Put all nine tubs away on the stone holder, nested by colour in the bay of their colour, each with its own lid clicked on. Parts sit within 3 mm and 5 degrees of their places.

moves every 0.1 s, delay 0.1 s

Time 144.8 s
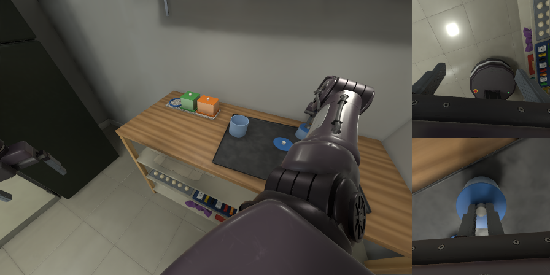C544 R640623396501600501575500434015e585545329 L376597298500600500574500567110e400515227 E458544

R487474499
R474460500
R458460499
R448468500
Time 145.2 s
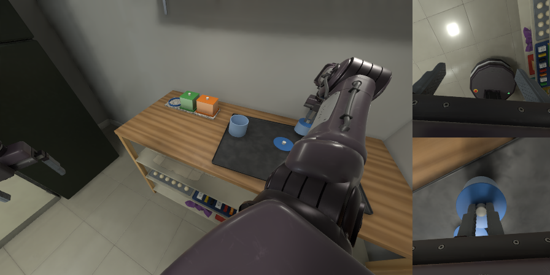C544 R628610395500600501575501434015e580529325 L376596297500600500574500567110e399515225 E458544

R445476503
R444481504
R444482504
R444481504
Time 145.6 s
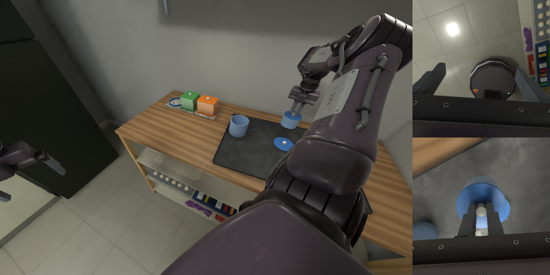C544 R604601397500600500575500434015e574515321 L376596297500600500574500567110e399515225 E458544

R443482503
R443483503
R443484504
R443486505
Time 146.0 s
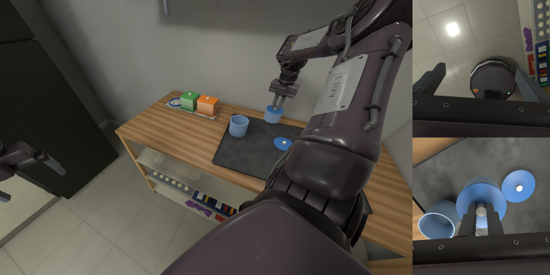C544 R583595399500600501575500434015e569509320 L376596297500600500574500567110e399515225 E458544

R443492505
R443498504
R448503503
R456505502
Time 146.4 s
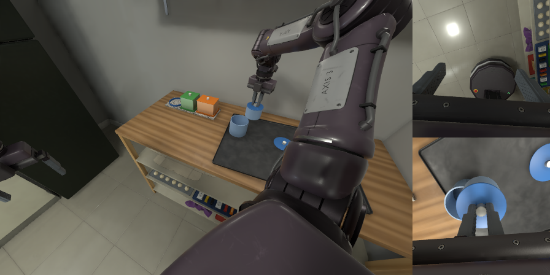C544 R555594402500600500575500434015e559506322 L376596297500600500574500567110e400515225 E458544

R468506501
R480505500
R491502499
hold
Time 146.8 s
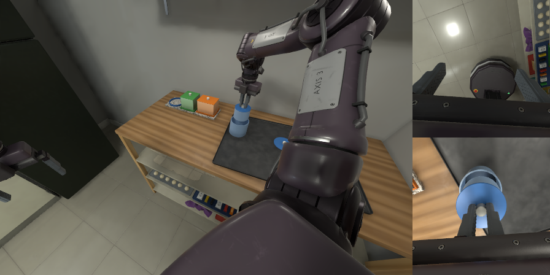C544 R545596403500600500575500434015e556507324 L377596297500600500574500567110e400514225 E458544

hold
hold
R501508498
R501520498
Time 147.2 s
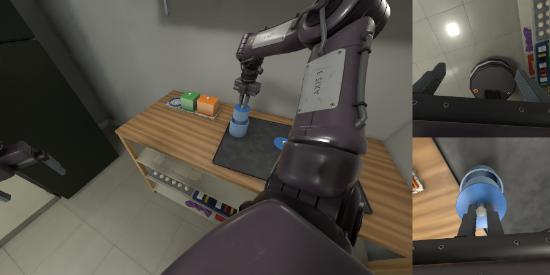C544 R545596403500600501575500434015e556507324 L376596297500600500574500567110e399514225 E458544

R501532499
R501539499
R501538498
R500531498
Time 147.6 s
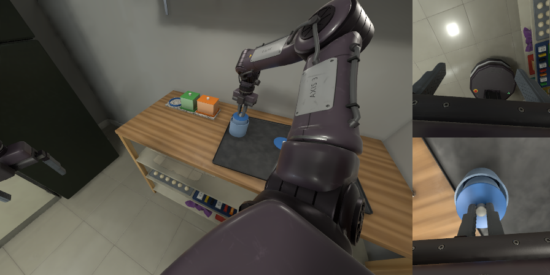C544 R546612403500600500575500434015e558513328 L376596297500600500574500567110e399515225 E458544

R499520498
R500511497
R500504498
hold
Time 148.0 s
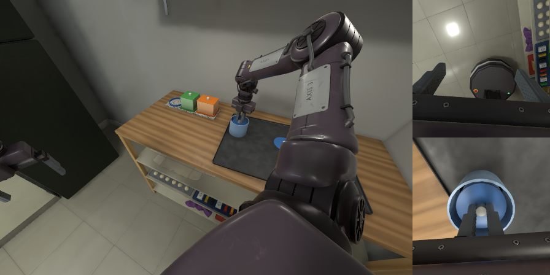C544 R546621403500600500575500434015e560518331 L376596297500600500574500567110e399514225 E458544

hold
R500498498
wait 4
R500497498
hold
R500498498
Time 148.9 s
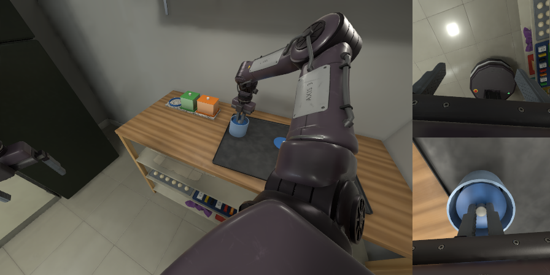C544 R546620403500600500575500434015e560518331 L376596297500600500574500567110e399514225 E458544

hold
R500499498
hold
R500500498
R500500498
R500500498
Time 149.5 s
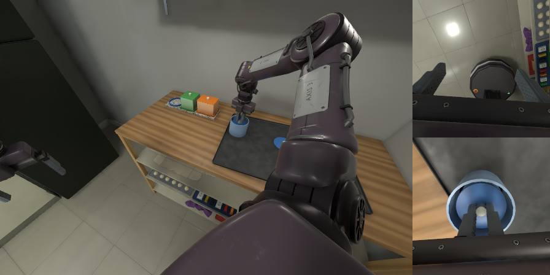C544 R546621403500600500575500434015e560518331 L376596297500600500574500567110e399514225 E458544

R500500498
R500500498500500500511
hold
hold
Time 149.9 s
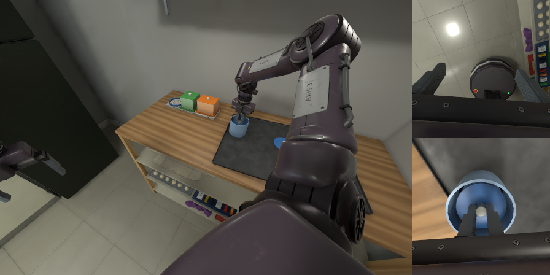C544 R546622403500600500575500434015e560518331 L376596297500600500574500567110e399514225 E458544

hold
hold
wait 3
R500488498
R502477497500500500510
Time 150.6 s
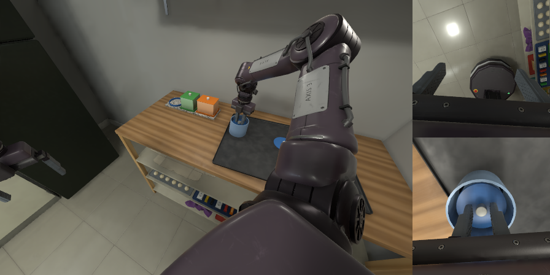C544 R546621403500600500575500434026e560517331 L376596297500600500574500567110e399515225 E458544

R512470493
R525471487
R538478481
R546489477
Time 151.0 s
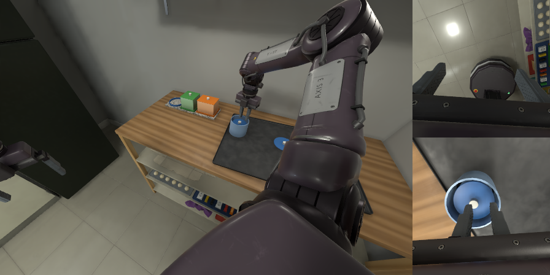C544 R551611400500600500575500434026e563512326 L377596297500600500574500567110e400514225 E458544

R549499476
R549506476
R548511476
R546515477
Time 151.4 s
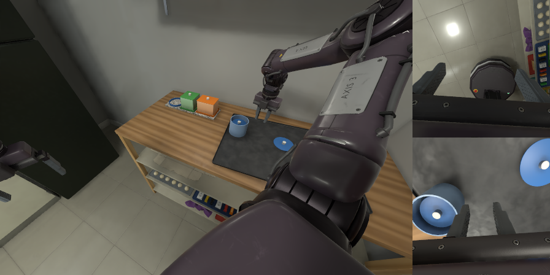C544 R574610390500600500575501434036e577510315 L376596297500600500574500567110e399515225 E458544

R545518477
R545519478
R540519480
R534518483
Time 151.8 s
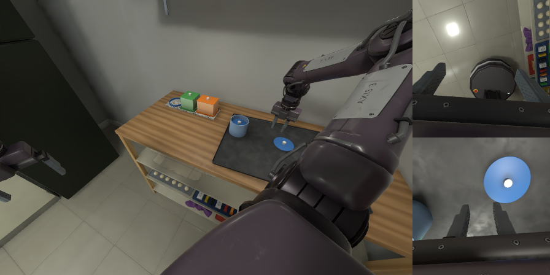C544 R594618381499600500575500434036e585513311 L376596297500600500574500567110e399515225 E458544

R523515488
R513511492
R506505496
hold
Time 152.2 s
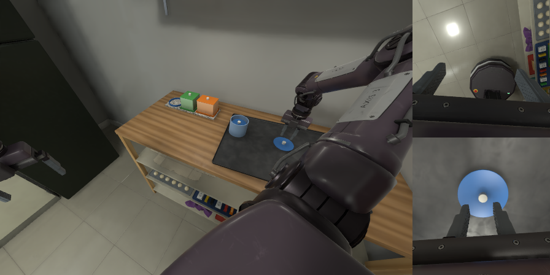C544 R603625377500600500575500434036e587515310 L376596297500600500574500567110e399515225 E458544

hold
hold
R500505498
R500513498
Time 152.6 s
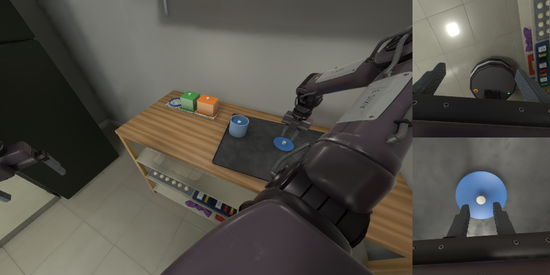C544 R603626377500600500575500434036e587516310 L376596297500600500574500567110e399515225 E458544

R500519499
R500521499
R500516499
R500509498
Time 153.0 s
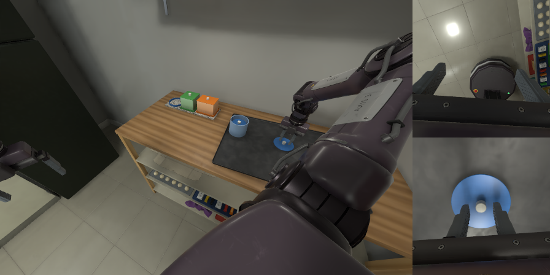C544 R603634377500600500575500434036e589521313 L376596297500600500574500567110e399515225 E458544

R499503498
hold
hold
R500499499500500500464
hold
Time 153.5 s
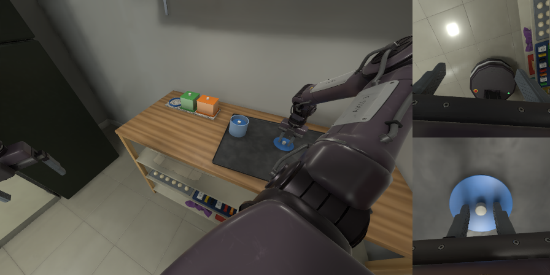C544 R603635377500600500575500434036e589521313 L376596297500600500574500567110e399515225 E458544

hold
hold
hold
hold
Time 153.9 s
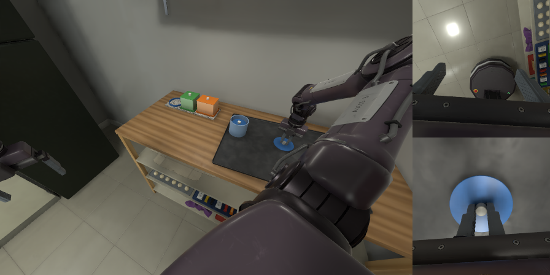C544 R603636377500600500575500434016e589521313 L376596297500600500574500567110e399515225 E458544

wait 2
R500488499
R497477500
R487468504
R476463508
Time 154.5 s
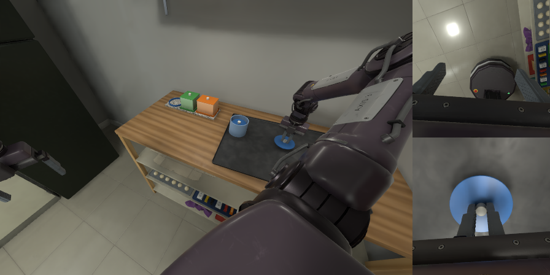C544 R602631377500600500575500434016e588519312 L376596297500600500574500567110e399515225 E458544

R466463514
R460467517
R457470518
R457471518
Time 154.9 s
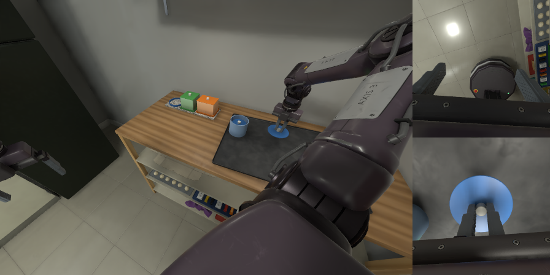C544 R587614384500600500575500434016e581511313 L376596297500600500574500567110e399515225 E458544

R456474518
R454477519
R452484520
R451490521
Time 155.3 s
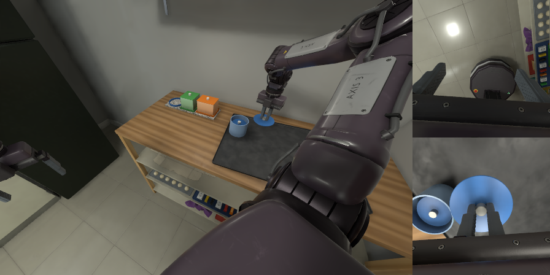C544 R567604393500600500575500434016e570509319 L376596297500600500574500567110e399515225 E458544

R455496519
R462499516
R473502511
R483503506
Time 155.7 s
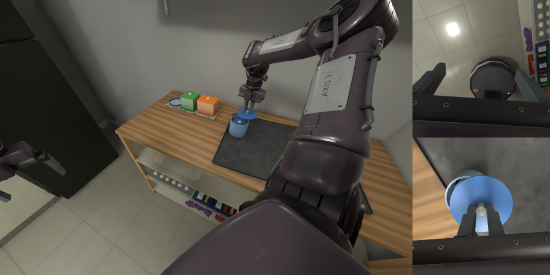C544 R549603401500600499575499434016e560511326 L376596297500600500574500567110e400514225 E458544

R492502501501500500500
R498500499
hold
hold
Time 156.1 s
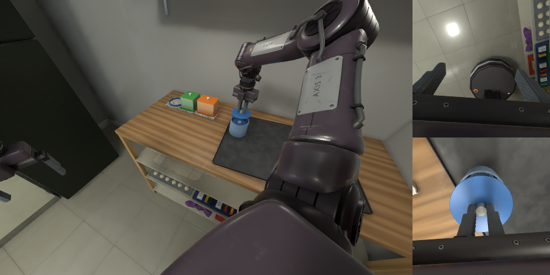C544 R545604403500600500575500434016e559511327 L376596297500600500574500567110e399514225 E458544

R501504498
R501511498
R500516498
R500517499
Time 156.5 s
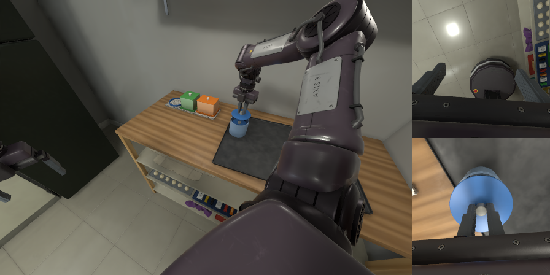C544 R545608403500600500575500434016e559513328 L376596297500600500574500567110e400515225 E458544

R500514499
R500509498
R500505498
R501505498
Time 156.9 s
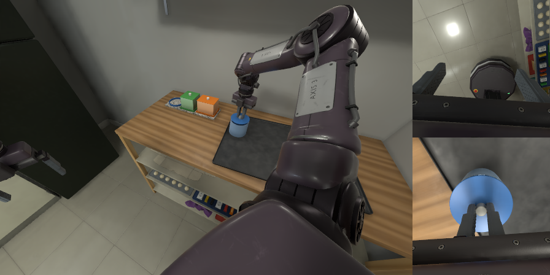C544 R545614403500600500575500434016e560516329 L376596297500600500574500567110e399514225 E458544

R501506498
R500507498
R500509498
R500512498
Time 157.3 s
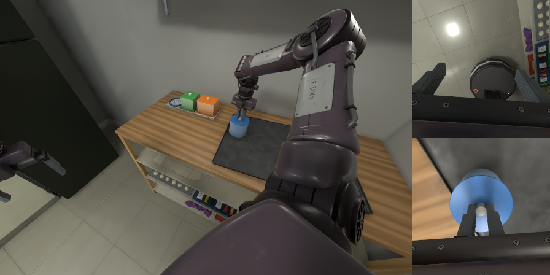C544 R545616404500600500575500434016e560517331 L376596297500600500574500567110e399515226 E458544

hold
hold
R501502498
R502491498
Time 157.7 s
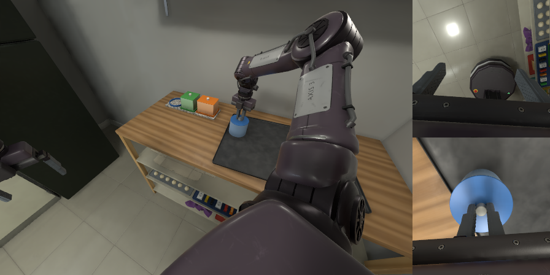C544 R545616404500600501575500434016e560517332 L376596298500600500574500567110e400515226 E458544

R505474499
R510458501500501500500
R519454502500503500500
R528456505500504500500
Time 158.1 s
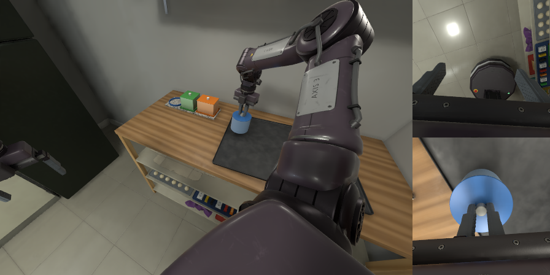C545 R549604404500600500574500433016e559511326 L376596297500600500574500567110e399514224 E458544

R532461509501505500500
R534465510501505499500
R532469509500504499500
R528474507500504500500
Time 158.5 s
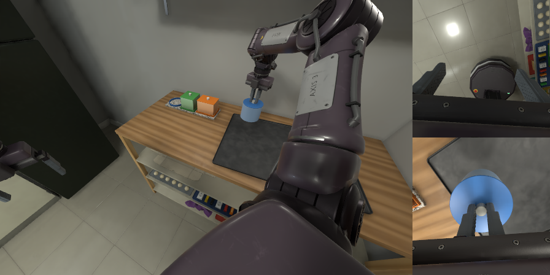C544 R563588408500600500569500428016e555510327 L376596297500600500574500567110e399515225 E458544

R521482505500503500500
R515490502501502499500
R508495500
R503497498500501500500
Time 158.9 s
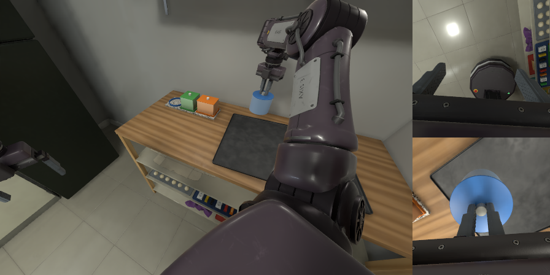C544 R571582411501600500567500425016e554512328 L376596297500600500574500567110e399514224 E458544

hold
R499499498
hold
B503500502
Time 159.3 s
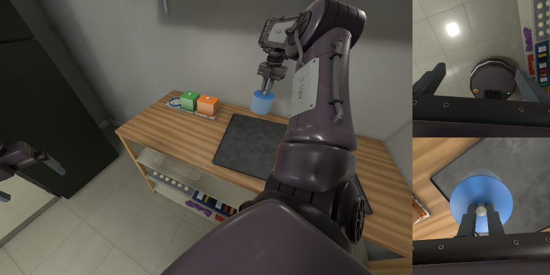C544 R572582411500600500566500425016e554512329 L376596297500600500574500567110e399514225 E458544

B509500506
B515500510
B521500514
B527500518
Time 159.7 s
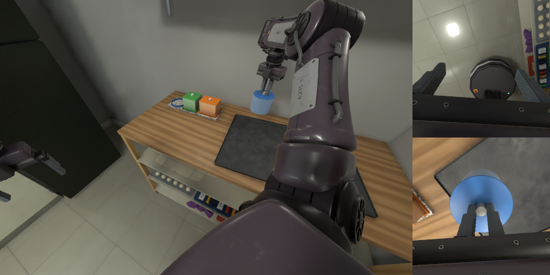C544 R571582412500600500566500425016e551512331 L376596297500600500574500567110e398515226 E458544

B533500522
B537500525
B540501527
B543501529
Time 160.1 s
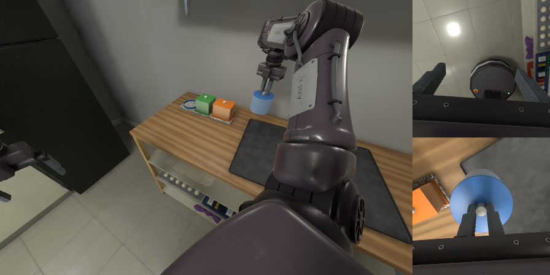C544 R571582411500600500566500425016e550512331 L376596297500600500574500567110e397515225 E458544

B545501530
B547501532
B548501533
B549501533
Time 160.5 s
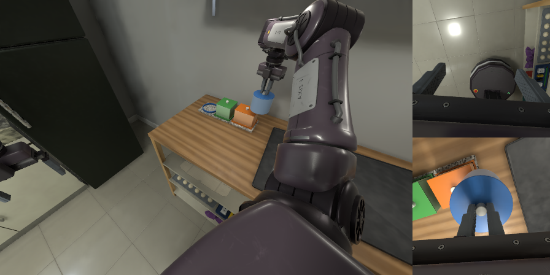C544 R571582411500600500566500425016e550512331 L376596297500600500574500567110e397515225 E458544

B548501532
B546501531
B543501530
B540500527
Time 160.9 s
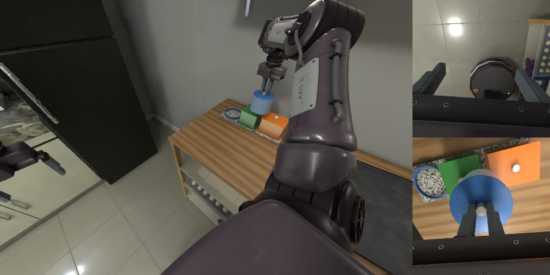C545 R571582411500600500566499425016e554512328 L376596297500600500574500567110e399514224 E458544

B537500524
B533500522
B527500519
B521500515
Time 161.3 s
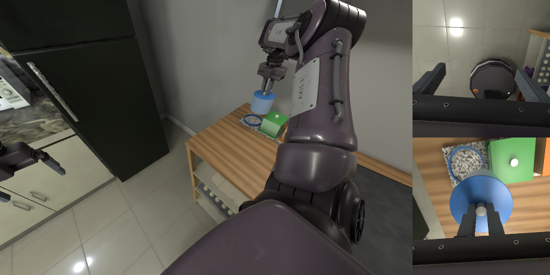C545 R572582411500600500566499425016e554512328 L377596297500600500574500567110e400514224 E458544

B516500510
B510500506
hold
hold
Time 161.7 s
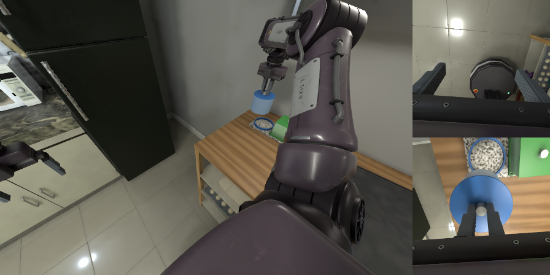C545 R572582411500600500566499425016e555512328 L377596297500600500574500567110e400514224 E458544

hold
hold
hold
hold
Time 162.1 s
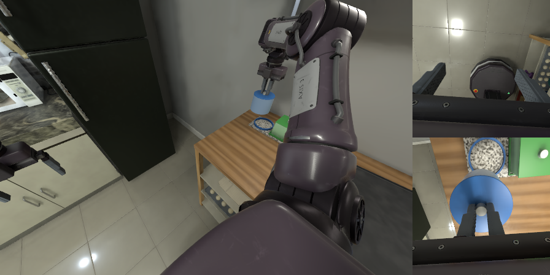C544 R571582411500600500566500425016e553512329 L376596297500600500574500567110e399515225 E458544

hold
hold
hold
hold
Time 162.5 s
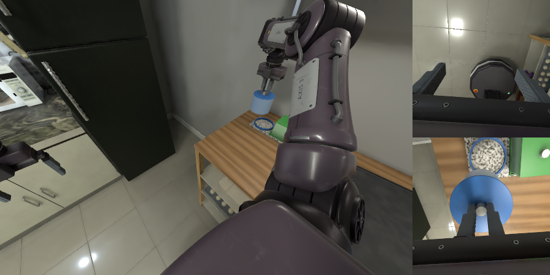C544 R572582411500600500566500425016e554512329 L376596297500600500574500567110e399514224 E458544

hold
R506499500
R514503503
R523517505
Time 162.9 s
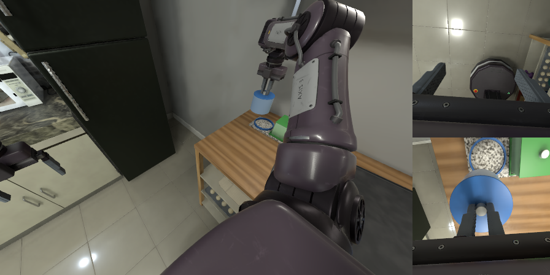C544 R573583412500600500566500425016e554514330 L376596297500600500574500567110e399515225 E458544

R528530506
R527535506
R522532505
R514524503
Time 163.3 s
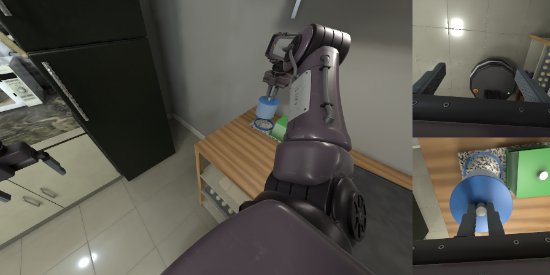C545 R584596415500600499566499425016e559525334 L376596297500600500574500567110e399514224 E458544

R508514500
R503505498
hold
hold
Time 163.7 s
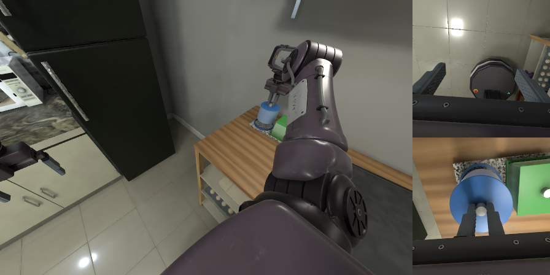C545 R588603416500600500566500425016e560528335 L376596297500600500574500567110e399515224 E458544

hold
R500498498
R500499498
R499504498
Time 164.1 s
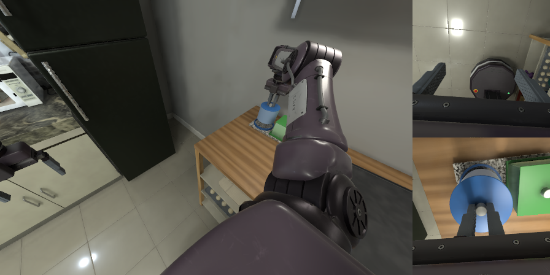C545 R588603417500600500566500425016e560528336 L376596297500600500574500567110e399515224 E458544

R499510498
R499515498
R500517498
R500513497
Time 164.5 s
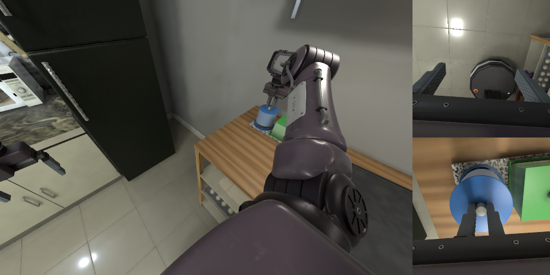C544 R588608417500600500566500425016e561530336 L376596297500600500574500567110e399515225 E458544

R499506497
R499501497
hold
hold
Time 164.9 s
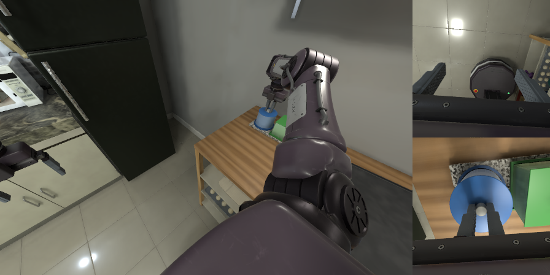C544 R588612417500600500566500425016e561532336 L376596297500600500574500567110e399515224 E458544

hold
R500498498
R500499498
R500500497
R499500497
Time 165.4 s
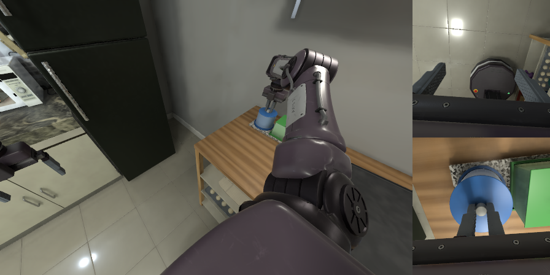C545 R588613417500600500566500425016e561532337 L376596297500600500574500567110e399515224 E458544

R499500497
R500500497501500500510
hold
hold
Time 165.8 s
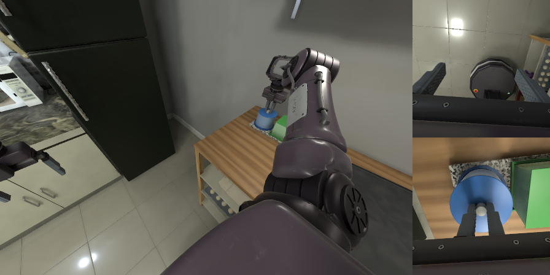C544 R588613417500600501566500425016e562532337 L376596297500600500574500567110e399515225 E458544

hold
hold
hold
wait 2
R499486497
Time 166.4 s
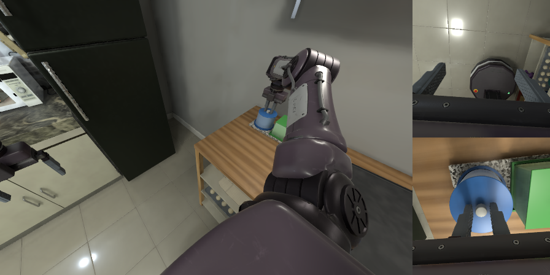C544 R588613417500600500566500425026e562532336 L376596297500600500574500567110e399515225 E458544

R498474495500500500534
R494466483e500477491
R489464468
R487467459
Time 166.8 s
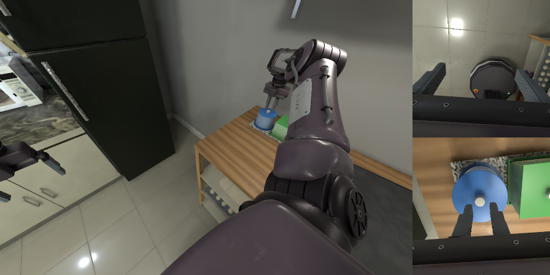C545 R586603412500600501566500425026e564521330 L376596297500600500574500567110e399515224 E458544

R487473455
R487479454
R486484455
R487490460
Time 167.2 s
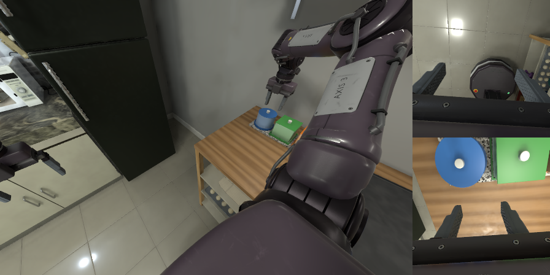C544 R580592395500600501566501425060e575507314 L376596297500600500574500567110e399515225 E458544

R490497470e515496481
R494500481
hold
hold
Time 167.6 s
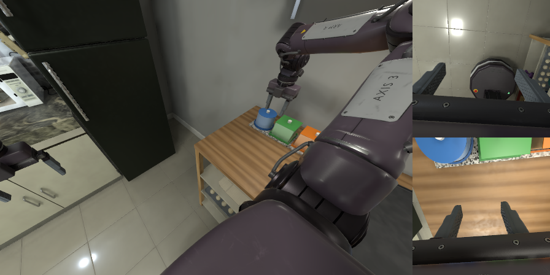C544 R577591384500600501566500425060e580506308 L376596297500600500574500567110e399515226 E458544

hold
R499499497
hold
hold
